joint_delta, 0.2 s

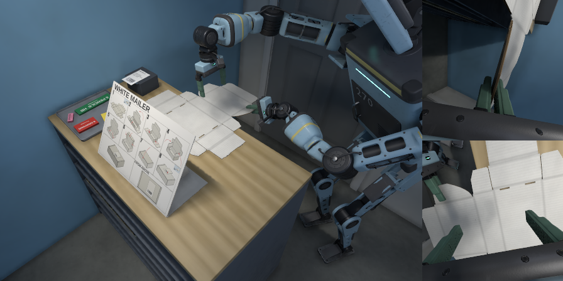R joints 126 40 -97 63 106 -93 -96, 613 -317 160, -9 14 -99, 87 50 -1, 110. L joints 74 -15 -85 73 5 -36 -46, 437 -331 2, 45 -79 -42, 17 -38 91, 7. Torso joints 400. Base. Camera 863 635 836, -17 -69 -71, -97 26 -2

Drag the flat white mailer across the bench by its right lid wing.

L504500501505506494499493 B500500500
